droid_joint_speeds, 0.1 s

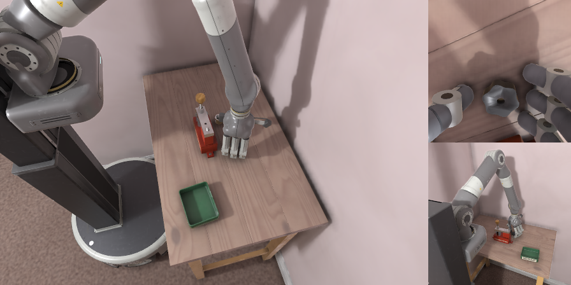R joints 7 53 -8 108 12 23 82, 545 -119 23, 0 0 -100, -44 -90 0, 59, tips 0 -42 176, 30 34 178, 0 41 178, -30 34 178. Torso joints 866. Camera 341 -594 798, 14 54 -83, 97 -25 0

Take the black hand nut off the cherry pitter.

[-0.03, -0.12, -0.03, 0.06, -0.02, 0.07, -0.01, 0.62, 0.000, 0.000, 0.000, 0.000, 0.012, 0.000, 0.000, -0.015, 0.000, 0.000, 0.009, 0.000, 0.000]
